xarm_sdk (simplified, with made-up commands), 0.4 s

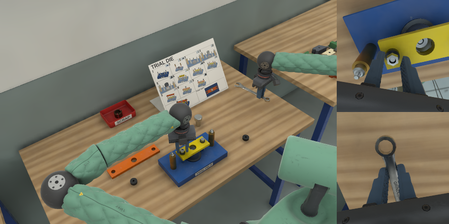R 748 -401 99, 0 0 -100, -30 95 0, 16. L 595 122 120, 0 0 -100, -31 -95 0, 27. Base. Camera -199 480 1147, 68 -27 -68, -42 -91 -7
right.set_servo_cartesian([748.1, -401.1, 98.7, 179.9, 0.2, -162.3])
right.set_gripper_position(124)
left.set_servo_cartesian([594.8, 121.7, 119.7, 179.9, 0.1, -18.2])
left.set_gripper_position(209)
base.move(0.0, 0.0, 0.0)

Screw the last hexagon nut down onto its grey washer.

right.set_servo_cartesian([748.1, -401.0, 99.2, 179.9, 0.3, -162.3])
right.set_gripper_position(1)
left.set_servo_cartesian([595.2, 121.6, 119.9, 180.1, 0.1, 32.9])
